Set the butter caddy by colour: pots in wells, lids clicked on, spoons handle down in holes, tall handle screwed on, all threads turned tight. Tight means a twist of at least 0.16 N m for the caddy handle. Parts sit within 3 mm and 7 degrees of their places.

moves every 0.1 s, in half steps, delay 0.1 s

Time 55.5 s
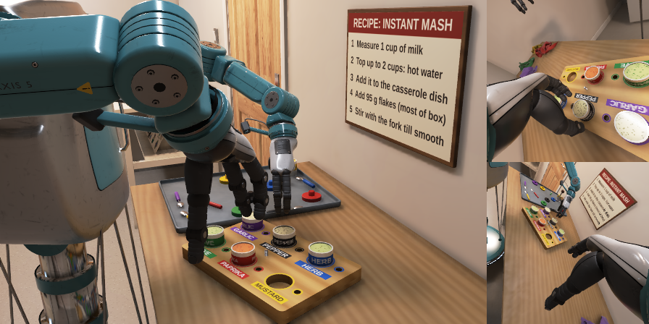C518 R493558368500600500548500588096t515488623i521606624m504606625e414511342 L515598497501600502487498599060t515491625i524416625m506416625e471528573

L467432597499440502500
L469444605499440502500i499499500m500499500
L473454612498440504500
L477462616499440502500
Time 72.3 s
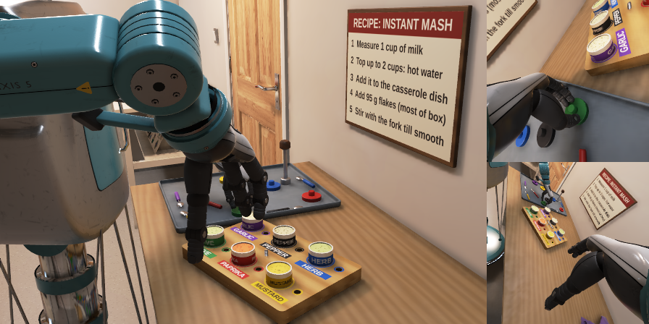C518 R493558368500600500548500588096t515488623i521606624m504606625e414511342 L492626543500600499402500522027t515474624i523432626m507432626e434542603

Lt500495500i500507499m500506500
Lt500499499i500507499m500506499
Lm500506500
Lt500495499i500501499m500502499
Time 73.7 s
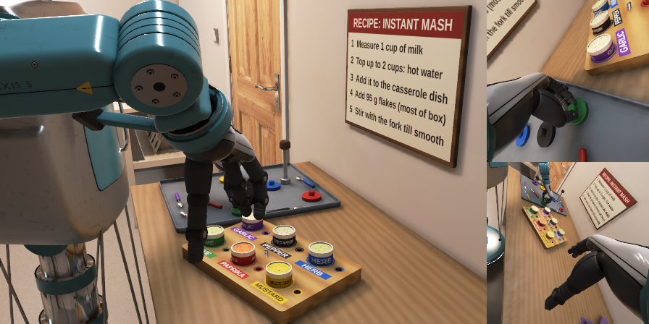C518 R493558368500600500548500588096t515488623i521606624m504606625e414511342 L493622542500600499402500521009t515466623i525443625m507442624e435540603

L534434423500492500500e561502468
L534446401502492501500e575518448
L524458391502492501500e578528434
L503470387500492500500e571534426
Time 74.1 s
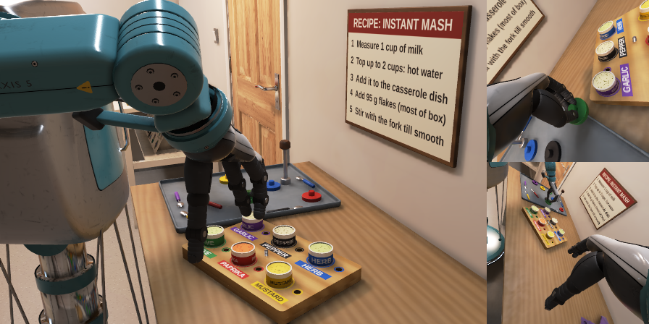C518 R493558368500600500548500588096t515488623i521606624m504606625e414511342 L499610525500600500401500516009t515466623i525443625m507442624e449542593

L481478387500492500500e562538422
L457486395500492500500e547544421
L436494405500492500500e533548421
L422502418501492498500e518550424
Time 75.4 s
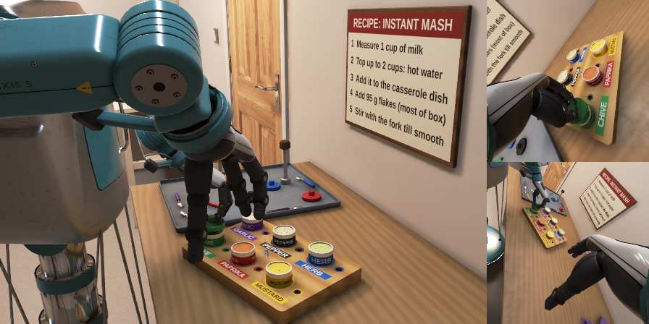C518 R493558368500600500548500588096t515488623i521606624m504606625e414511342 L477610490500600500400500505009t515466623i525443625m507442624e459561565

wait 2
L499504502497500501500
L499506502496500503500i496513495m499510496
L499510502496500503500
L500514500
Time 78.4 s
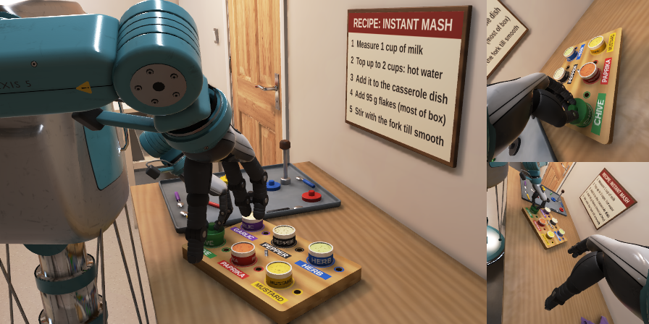C518 R493558368500600500548500588096t515488623i521606624m504606625e414511342 L477614490499600498400499505012t516468624i524441625m506442625e457562566

Lt500501499i499498500m500497500
Lt500501499i500497500m500497500
Lt500505500i500493500m500493500
Lt500507500i500490500m500492500
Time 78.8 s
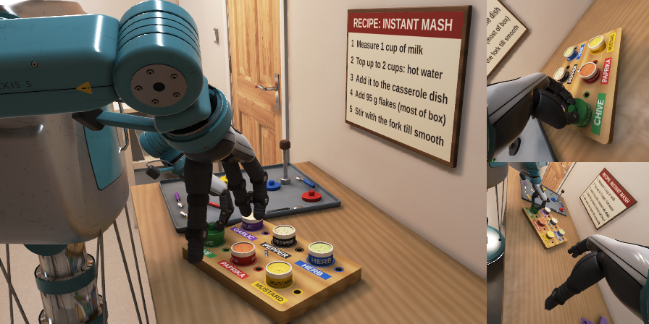C518 R493558368500600500548500588096t515488623i521606624m504606625e414511342 L477615490499600498400499505018t515470623i523438625m506438625e457562566

Lt500505501i500490501
Lt500502501
L502498501i501495501
L512476511500498500500i501497500
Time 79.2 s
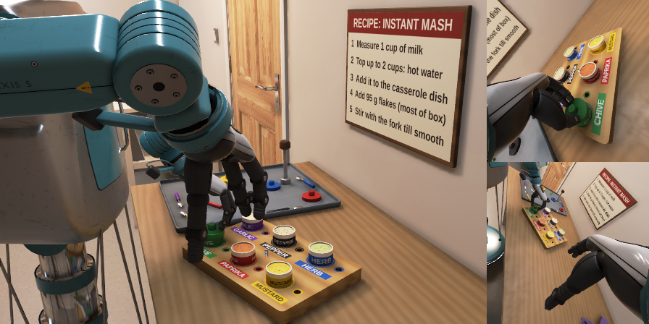C518 R493558368500600500548500588096t515488623i521606624m504606625e414511342 L477614490499600498400499505030t515475624i523429626m506432625e457562566

L528456525500496500500i501499500
L554460552500492500500i500503500
L576478576502488501500i500504500e499454560
L582490595502486501500e488452568
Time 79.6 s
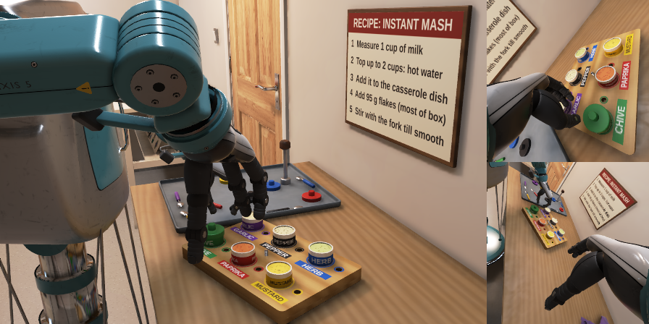C518 R493558368500600500548500588096t515488623i521606624m504606625e414511342 L488607500499600498400499499029t515475625i524430626m506432625e458555575

L575496605501484498500e476456571
L560500613501486498500e465458570
L548504618500486500500e457460568
L534506624501486498500e449462566
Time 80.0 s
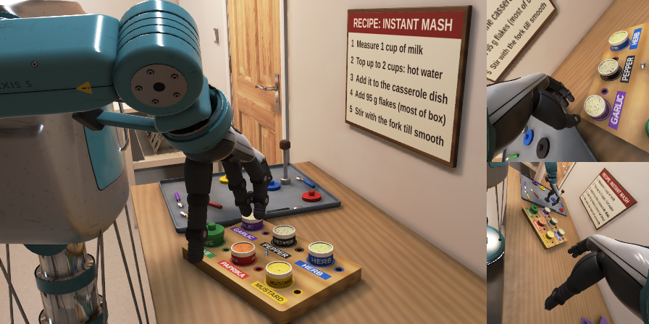C518 R493558368500600500548500588096t515488623i521606624m504606625e414511342 L502607524499600499401499488028t515475625i524432626m506432625e451545589

L517510625501486498500e442464562
L501514626501486498500e435466557
L489520624500484500500e432468551
L478528619500486500500e434470543
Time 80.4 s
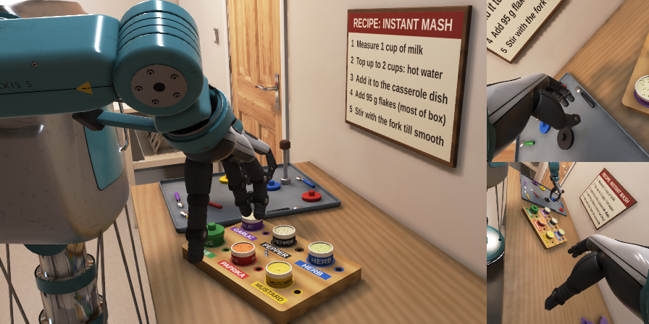C518 R493558368500600500548500588096t515488623i521606624m504606625e414511342 L503610550500600499402500478028t515475625i524432626m506432625e438538602

L471536606502486501500
L476544573503490499500
L487544538501494498500
L494530512
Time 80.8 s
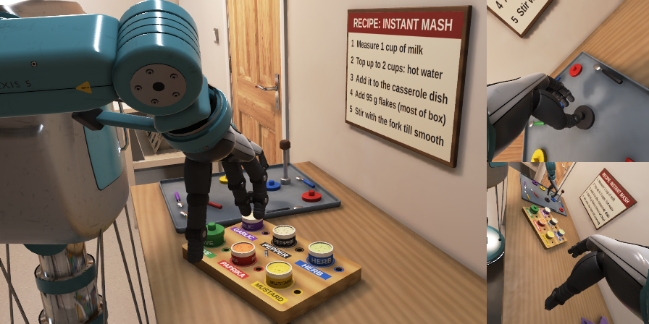C518 R493558368500600500548500588096t515488623i521606624m504606625e414511342 L499619567500600500404500471028t515475625i524432626m506432625e429536606

hold
L500500500
hold
hold
hold
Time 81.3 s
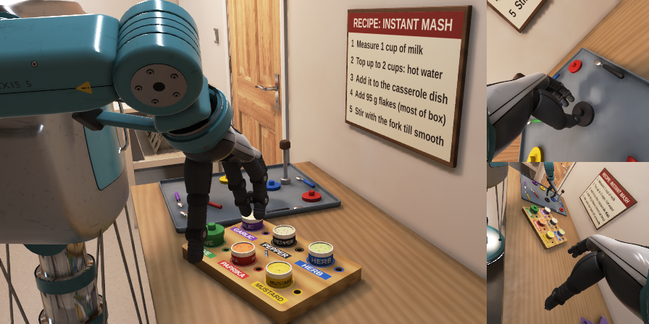C518 R493558368500600500548500588096t515488623i521606624m504606625e414511342 L499620567500600500404500470028t515475625i524432626m506432625e429536606

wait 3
L501520498
L501536498502500501500
L500534500
L500522500
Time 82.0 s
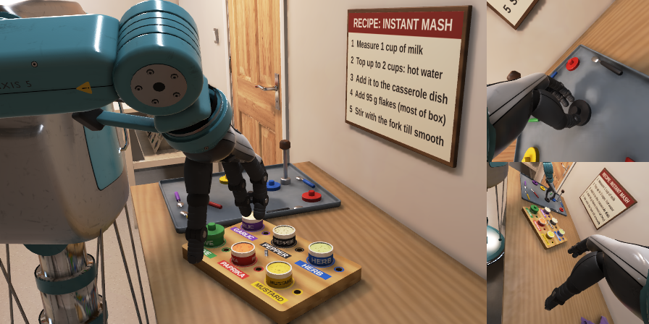C518 R493558368500600500548500588096t515488623i521606624m504606625e414511342 L499625567500600500404500471028t515475625i524432626m506432625e431539605

L500512500
hold
hold
Lt500497500i500504500m500502501
Lt500494500i500506500m500504501
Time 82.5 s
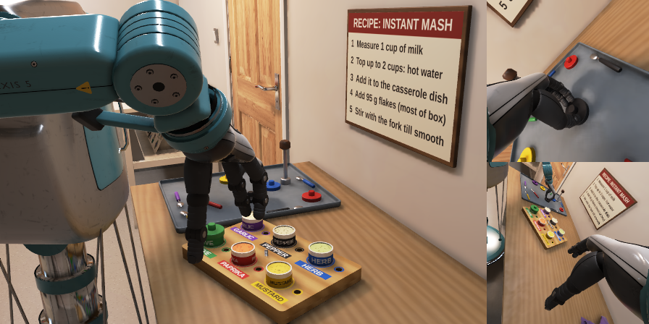C518 R493558368500600500548500588096t515488623i521606624m504606625e414511342 L499626567500600500404500470028t515475625i524432626m506432625e431540604

Li500506500m500505500
Lt500494500i500506500m500506500
Lt500495500i500506500m500506500
Lt500494500i500501500m500505500
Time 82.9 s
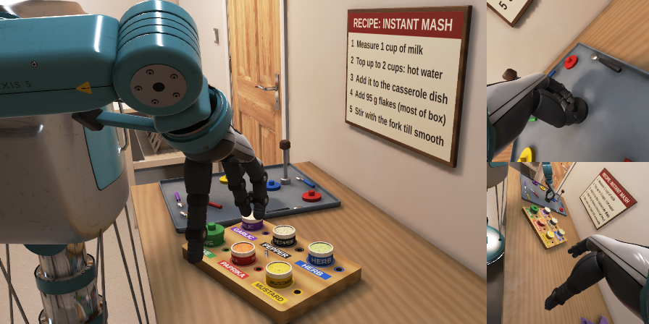C518 R493558367500600500548500588096t515488623i521606624m504606625e414511342 L499626567500600500404500470017t515470625i524438626m506438626e431540604

Lt500494499m500505499
Lt501490497i499507498m500504498
Lt502482493i498513496m500508496
Lt503477490i497514495m500511494
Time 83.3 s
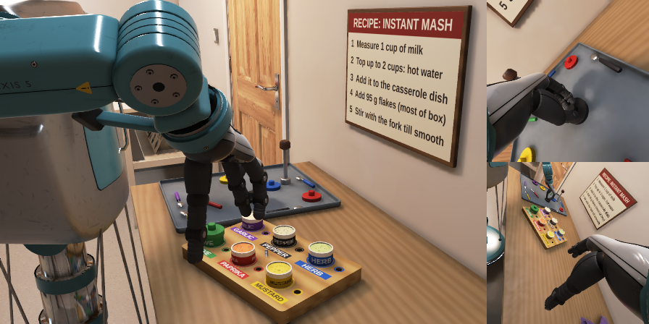C518 R493558368500600500548500588096t515488623i521606624m504606625e414511342 L499626567500600500404500470010t515466625i524440626m506441625e431540604

Lt502478491m500510495
Lt502476491i497514495m499511495
Lt502479492i498513495m499510495
Lt503477491m499511495
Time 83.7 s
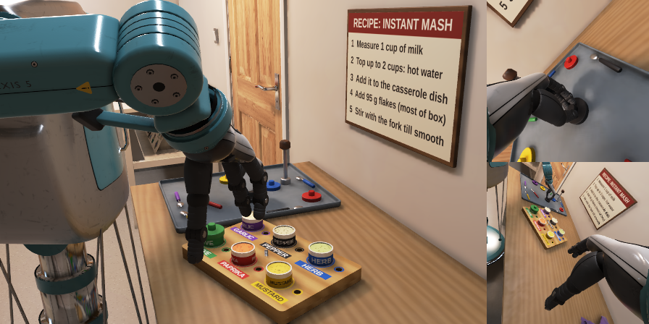C518 R493558368500600500548500588096t515488623i521606624m504606625e414511342 L499626567500600500404500470009t515466624i524442626m506442625e431540604

hold
L499496497t502483494i497509497m500507497
L502470487
L508438475t502485495i497508497
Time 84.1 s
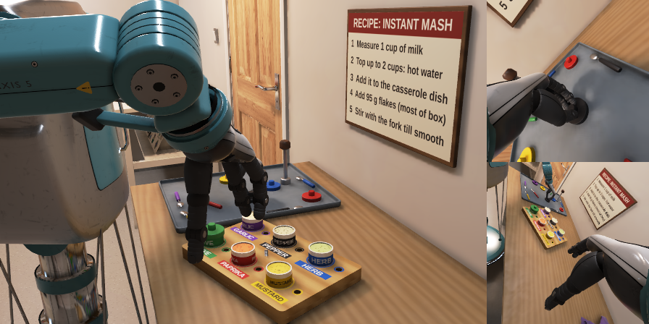C518 R493558368500600500548500588096t515488623i521606624m504606625e414511342 L499626567500600500404500470009t515466624i525442626m506442625e431539605

L516428446i498509497e527486496
L522436412m500506497e551504479
L528452391t502483495i498510497m499507497e567522460
L529462385t502486495i498509497e575532444
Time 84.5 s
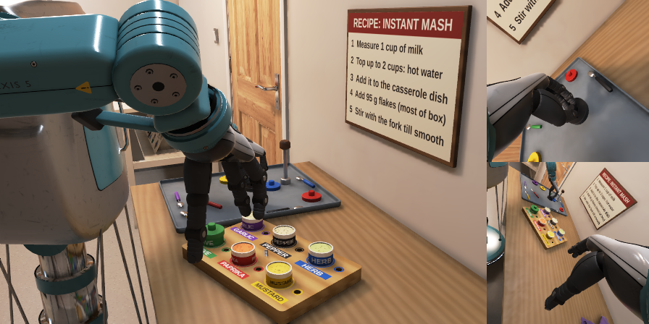C518 R493558368500600500548500588096t515488623i521606624m504606625e414511342 L502612553500600500404500470009t515466624i525441626m507442625e440540600

L528474382t502484495i498510497e579534432
L529480380t502482494i497511496m500508496e578534421
L529486380t502481493e574532412
L529490380e568528405
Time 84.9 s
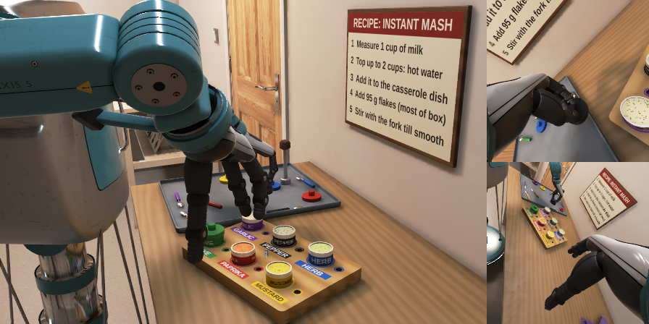C518 R493558368500600500548500588096t515488623i521606624m504606625e414511342 L508606527500600500404500470009t515466624i524442626m506442625e456547584

L530494378t502482493e563524397
L530496378e554518393
L528504382e543516392
L525510392e532512397
